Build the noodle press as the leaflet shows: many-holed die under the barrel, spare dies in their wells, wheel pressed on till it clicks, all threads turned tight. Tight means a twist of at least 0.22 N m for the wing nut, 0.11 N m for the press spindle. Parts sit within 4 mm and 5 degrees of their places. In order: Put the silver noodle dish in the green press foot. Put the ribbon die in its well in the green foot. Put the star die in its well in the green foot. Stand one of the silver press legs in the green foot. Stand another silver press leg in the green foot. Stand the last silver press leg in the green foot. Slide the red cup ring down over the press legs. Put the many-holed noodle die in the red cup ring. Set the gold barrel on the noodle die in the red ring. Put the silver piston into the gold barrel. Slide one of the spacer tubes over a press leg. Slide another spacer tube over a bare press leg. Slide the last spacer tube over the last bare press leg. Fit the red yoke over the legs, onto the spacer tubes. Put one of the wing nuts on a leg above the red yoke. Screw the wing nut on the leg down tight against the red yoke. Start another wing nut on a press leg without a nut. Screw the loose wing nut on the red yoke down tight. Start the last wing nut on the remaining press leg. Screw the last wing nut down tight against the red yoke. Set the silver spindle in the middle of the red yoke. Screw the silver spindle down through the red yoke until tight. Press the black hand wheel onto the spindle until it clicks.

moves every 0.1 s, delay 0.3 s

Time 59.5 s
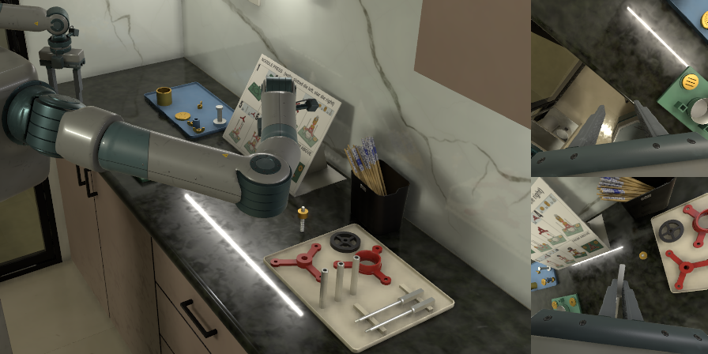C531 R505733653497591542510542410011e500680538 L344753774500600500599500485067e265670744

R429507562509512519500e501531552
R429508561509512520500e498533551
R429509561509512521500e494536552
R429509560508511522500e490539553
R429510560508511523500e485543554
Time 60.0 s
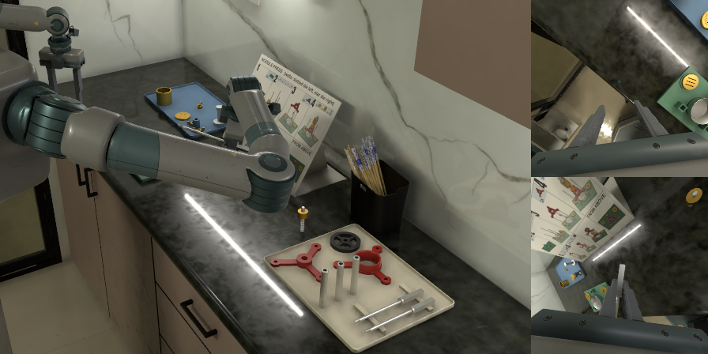C531 R476736678485583554483552416011e502690556 L344753774500600500599500485067e265670744

R430511560508511524500e479548554
R430512560507511525500e474550553
R431513560507511526500e468553551
R430514559506510527500e462555550
R431515559506510528500e455557547
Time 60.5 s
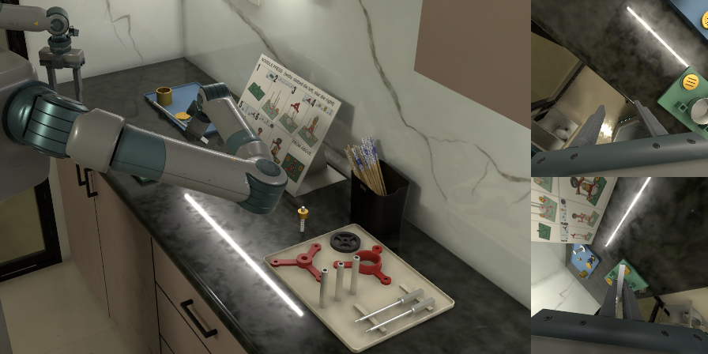C531 R448740703470570565454550426011e498705578 L344753774500600500599500485067e265670744

R432516558505509528500e449556546
R432517558504508528500e444554544
R433520557504507528500e440549544
R434522556503506526500
R440523552503505524500
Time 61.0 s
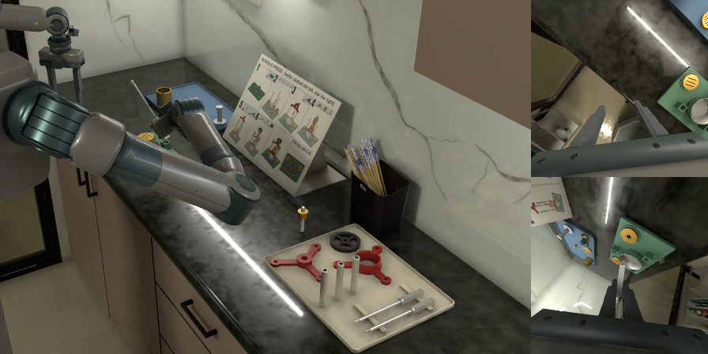C531 R420746727457551574429532437011e483726598 L344753775500600500599500485067e265670744

R448523545502504521500
R462522533502503517500
R476520521501502512500e473510516
R488516510501502507500e486505509
R496512503e494501505
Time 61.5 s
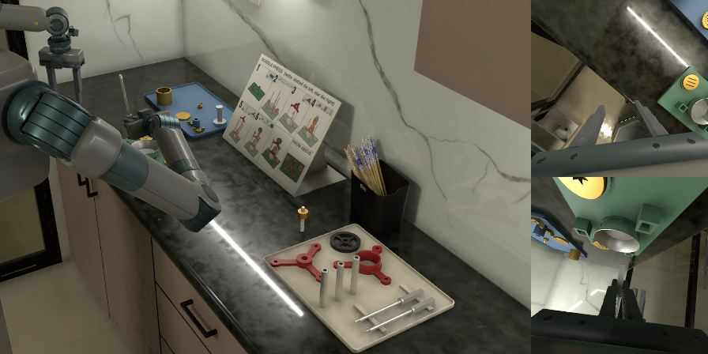C531 R397754747448533579419509442011e460743614 L344753775500600500599500485067e265670744

R499507500e497501503
R500503499e499500502
Re499499503
hold
hold
